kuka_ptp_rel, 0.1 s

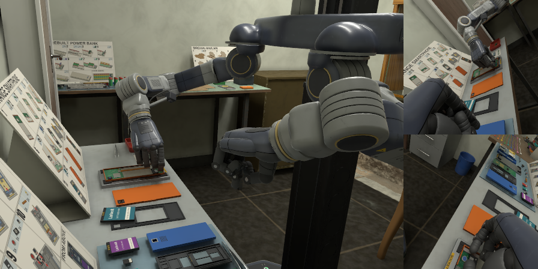R joints 38 70 -84 93 99 -72 -39, 414 -40 21, -14 0 -99, -1 100 0, 2, tips 18 34 106, 18 60 108, 6 43 74, -10 41 65, -22 39 59. L joints 94 69 -69 98 124 -89 -62, 367 314 138, 12 -32 -94, -33 88 -34, 0, tips 21 -44 80, 17 -48 124, 6 -44 75, -10 -40 66, -22 -39 60. Torso joints 468. Base. Camera 611 757 380, -36 -88 -30, -93 36 3

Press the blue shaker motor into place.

R: PTP_REL {A1 0.25, A2 0.42, A3 0.03, A4 0.56, A5 -0.17, A6 -0.26, A7 0.48}
R: GRIP(27.9)
R: SET_thumb({thumb_x -2.1, thumb_y -3.1, thumb_z 0.0})
R: SET_index({index_x -0.1, index_y 3.2, index_z 0.8})
